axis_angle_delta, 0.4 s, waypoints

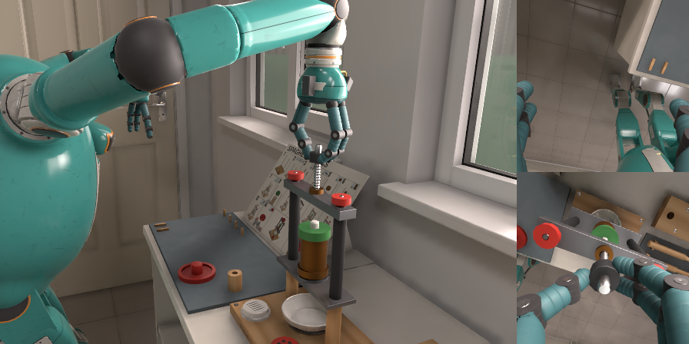R 398 -549 358, -1 0 -100, 23 -97 0, 19, tips 0 -19 145, 12 17 146, -12 18 147. L 357 234 287, 0 0 -100, 0 -100 0, 126, tips 0 75 145, 12 -74 147, -12 -74 147. Base. Camera -100 -1084 521, 55 79 -27, 82 -57 1

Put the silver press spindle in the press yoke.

right position: 0.3 -0.1 -0.3; rotation: -0.01 0.00 -1.00 49.4; gripper: 0.5; thumb: 0.0 2.8 -1.4; index: 0.0 -2.1 -1.0; middle: 0.0 -2.4 -1.1
left position: 0.0 0.0 0.0
base: 0.0 0.0 0.0
